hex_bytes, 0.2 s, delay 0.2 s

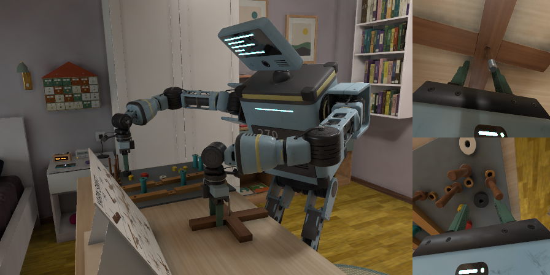R -383 423 1361, 0 100 2, -27 -1 96, 58. L 18 461 897, -1 100 0, 31 0 -95, 52. Base. Camera 482, -1 22 98, 100 3 0

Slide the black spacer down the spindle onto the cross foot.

80080288A80080080079C8D08795D480080080087E800800800
